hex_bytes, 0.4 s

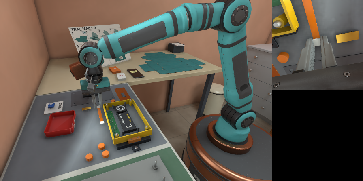R -160 383 543, 1 100 0, -94 1 -34, 13. Base. Camera 395, 1 49 87, 100 -2 0

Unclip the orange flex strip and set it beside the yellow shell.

8008018098088027FFBF4800800800
